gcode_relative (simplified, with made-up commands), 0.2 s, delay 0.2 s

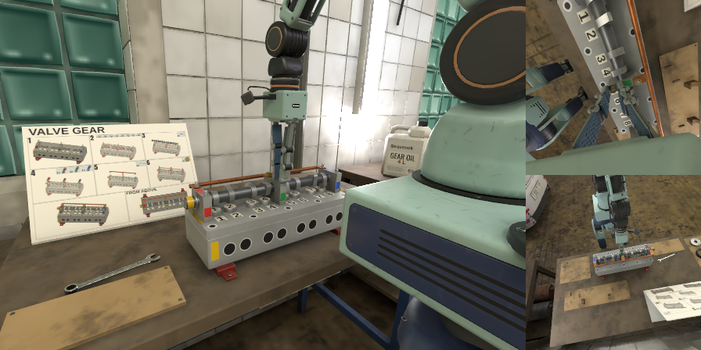R 398 30 1001, 0 0 -100, 100 -10 0, 19. Base. Camera -89 393 1159, 81 -52 -27, -53 -85 2

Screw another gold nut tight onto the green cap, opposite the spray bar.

G91 G1 X-0.7 Y0.0 Z0.0 A0.0 B0.0 C24.8 S18.6
